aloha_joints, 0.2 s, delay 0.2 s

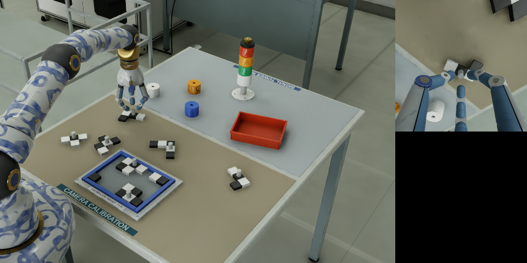R joints -30 65 -13 44 12 72 -95, 638 268 49, 0 -1 -100, -42 91 -1, 28, tips 0 -22 147, 19 11 147, -19 11 147. Torso joints 497. Base. Camera -196 -884 985, 57 57 -60, 72 -70 2
[-0.523, 1.131, -0.232, 0.771, 0.211, 1.260, -1.651, 0.20, 0.000, -0.022, 0.147, 0.019, 0.011, 0.147, -0.019, 0.011, 0.147, 0.497, 0.000, 0.000, 0.000]

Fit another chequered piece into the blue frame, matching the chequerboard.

[-0.522, 1.146, -0.228, 0.783, 0.211, 1.233, -1.653, 0.12, 0.000, -0.017, 0.147, 0.014, 0.008, 0.147, -0.014, 0.009, 0.147, 0.497, 0.000, 0.000, 0.000]
